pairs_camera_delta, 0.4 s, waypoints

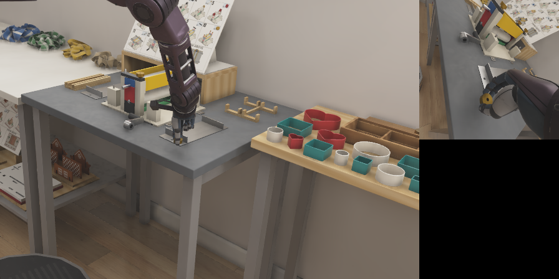R -91 -2 1359, -7 91 40, -4 -40 91, 18, tips 13 24 104, 20 54 105, 5 56 105, -8 34 52, -17 33 47. Base. Camera 1415, 8 -91 -40

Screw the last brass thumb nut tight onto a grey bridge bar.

position x=-100 y=-115 z=+37 rotation rx=+0.4 ry=-5.8 rz=-2.5 grip=-15 thumb thumb_x=+1 thumb_y=+12 thumb_z=-4 index index_x=-1 index_y=-6 index_z=-2 middle middle_x=+0 middle_y=-7 middle_z=-2 ring ring_x=-1 ring_y=+1 ring_z=-4 little little_x=+0 little_y=+1 little_z=-4 | base forward=+0 left=+0 turn_left=+0.0
